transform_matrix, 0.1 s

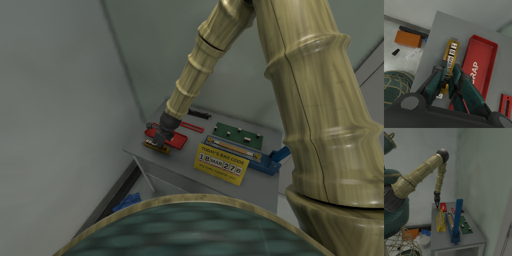R 599 154 82, 19 38 -90, 90 -44 1, 14. Base. Head -2 49. Camera 127 -3 731, 65 -3 -76, -4 -100 0
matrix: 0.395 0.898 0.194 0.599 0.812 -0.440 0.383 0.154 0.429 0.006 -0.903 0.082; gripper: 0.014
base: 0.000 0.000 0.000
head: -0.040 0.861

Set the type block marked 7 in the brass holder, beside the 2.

matrix: 0.392 0.898 0.202 0.599 0.808 -0.440 0.391 0.152 0.439 0.010 -0.898 0.072; gripper: 0.010
head: -0.038 0.860
